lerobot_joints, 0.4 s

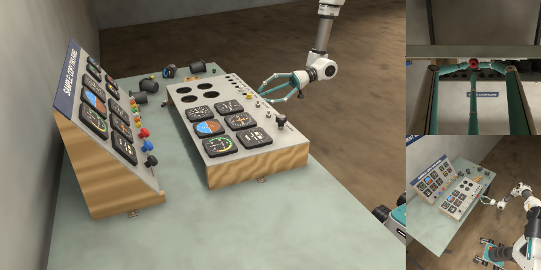R joints 22 67 -100 70 -75 -67 115, 449 -555 828, 96 -17 -21, 25 84 49, 29, tips 0 -21 199, 18 11 200, -18 11 200. Torso joints 513. Base. Camera 1146 415 1392, -34 -78 -53, -89 44 -8
{"j1.pos": 21.6, "j2.pos": 67.4, "j3.pos": -100.1, "j4.pos": 69.5, "j5.pos": -74.6, "j6.pos": -66.6, "j7.pos": 115.3, "grip.pos": 16, "thumb_x.pos": 0.0, "thumb_y.pos": -20.8, "thumb_z.pos": 199.3, "index_x.pos": 17.8, "index_y.pos": 10.5, "index_z.pos": 199.6, "middle_x.pos": -18.0, "middle_y.pos": 10.5, "middle_z.pos": 199.7, "t1.pos": 512.6, "forward.pos": 0.0, "left.pos": 0.0, "turn_left.pos": 0.0}

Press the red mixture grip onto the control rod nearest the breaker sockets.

{"j1.pos": 23.1, "j2.pos": 65.0, "j3.pos": -99.3, "j4.pos": 65.0, "j5.pos": -75.1, "j6.pos": -63.6, "j7.pos": 116.9, "grip.pos": 17, "thumb_x.pos": 0.0, "thumb_y.pos": -20.7, "thumb_z.pos": 199.3, "index_x.pos": 17.8, "index_y.pos": 10.0, "index_z.pos": 199.5, "middle_x.pos": -18.0, "middle_y.pos": 10.7, "middle_z.pos": 199.7, "t1.pos": 512.6, "forward.pos": 0.0, "left.pos": -0.1, "turn_left.pos": 0.0}
